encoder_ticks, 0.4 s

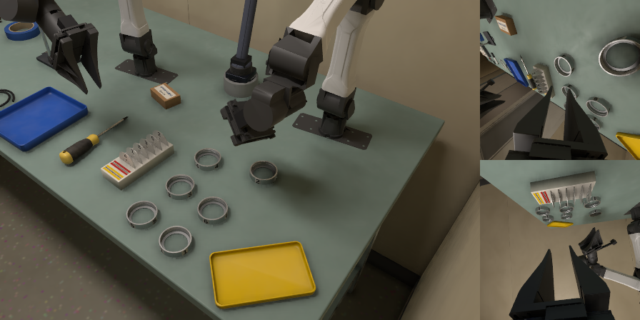R joints 5 -1 104 50 37 -62, 394 -159 183, 21 82 -53, -98 21 -7, 31. L joints 8 -2 115 54 49 -14, 305 159 113, 6 -68 -73, 47 67 -58, 26. Camera 899 461 667, -65 -33 -69, -47 88 1
2100,2032,3227,2614,2464,1348,31,2141,2028,3361,2664,2600,1894,26

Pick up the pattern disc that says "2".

2100,2035,3226,2618,2458,1341,31,2322,2110,3280,2609,2621,1727,18
